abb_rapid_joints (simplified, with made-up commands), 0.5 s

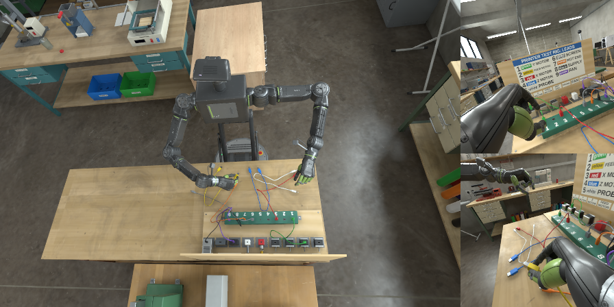R joints 54 24 -60 86 100 -64 3, 422 51 118, -58 39 -72, 55 83 0, 1, tips 18 35 124, 16 57 125, 7 45 62, -10 43 56, -22 42 51. L joints 94 94 -103 108 123 -14 -14, 498 387 226, 42 -45 -78, -88 0 -48, 13, tips 15 -27 124, 15 -67 125, 7 -44 74, -10 -41 66, -21 -39 59. Torso joints 467. Base. Camera 938 236 1492, -44 -14 -89, -2 99 -15
T_ROB_R: MoveAbsJ [54.3,24.2,-59.9,86.4,100.0,-63.7,2.5], v10, fine, tool0;
T_ROB_R: g_MoveTo 0.8;
T_ROB_R: Set_thumb [18.2,35.2,124.3];
T_ROB_R: Set_index [15.9,57.2,125.2];
T_ROB_R: Set_middle [6.6,44.8,62.2];
T_ROB_R: Set_ring [-9.8,42.9,55.7];
T_ROB_R: Set_little [-22.3,42.0,50.6];
T_ROB_L: MoveAbsJ [93.8,93.8,-103.0,107.5,123.3,-13.9,-13.7], v10, fine, tool0;
T_ROB_L: g_MoveTo 13.1;
T_ROB_L: Set_thumb [14.8,-27.3,124.0];
T_ROB_L: Set_index [15.1,-66.8,125.1];
T_ROB_L: Set_middle [6.7,-43.9,74.5];
T_ROB_L: Set_ring [-9.8,-40.6,65.9];
T_ROB_L: Set_little [-21.1,-39.2,59.4];
Set_torso [466.7];
Set_base [0.0,0.0,0.0];

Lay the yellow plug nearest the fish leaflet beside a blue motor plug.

T_ROB_R: MoveAbsJ [49.6,17.4,-64.1,79.2,101.3,-67.7,-12.2], v200, fine, tool0;
T_ROB_R: g_MoveTo 0.0;
T_ROB_R: Set_thumb [18.1,45.3,120.7];
T_ROB_R: Set_index [17.8,47.9,122.4];
T_ROB_R: Set_middle [6.5,44.8,62.0];
T_ROB_R: Set_ring [-10.7,42.5,56.0];
T_ROB_R: Set_little [-22.0,42.0,50.4];
T_ROB_L: MoveAbsJ [93.8,93.8,-102.9,107.6,123.0,-14.0,-13.3], v10, fine, tool0;
T_ROB_L: g_MoveTo 13.4;
T_ROB_L: Set_thumb [14.8,-27.6,124.1];
T_ROB_L: Set_middle [6.6,-44.1,73.9];
T_ROB_L: Set_ring [-9.8,-40.6,66.2];
T_ROB_L: Set_little [-21.5,-39.5,59.0];
Set_base [-0.1,-0.1,0.0];
